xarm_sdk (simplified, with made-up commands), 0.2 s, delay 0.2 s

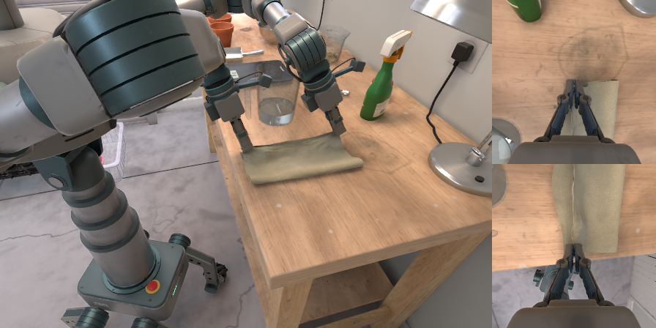R 396 100 924, 36 -3 -93, 41 -89 18, 2. L 612 195 926, 48 7 -88, 40 -91 14, 1. Base. Camera 497 -423 1344, -14 73 -67, 98 18 -1
right.set_servo_cartesian([396.0, 100.4, 924.2, 169.0, -17.9, 28.0])
right.set_gripper_position(19)
left.set_servo_cartesian([612.3, 195.2, 926.4, 171.1, -27.5, 27.7])
left.set_gripper_position(13)
base.move(0.0, 0.0, 0.0)

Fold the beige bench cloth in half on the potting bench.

right.set_servo_cartesian([396.5, 110.1, 905.1, 169.0, -17.8, 28.0])
right.set_gripper_position(0)
left.set_servo_cartesian([609.6, 204.1, 907.5, 171.0, -27.5, 27.7])
left.set_gripper_position(0)
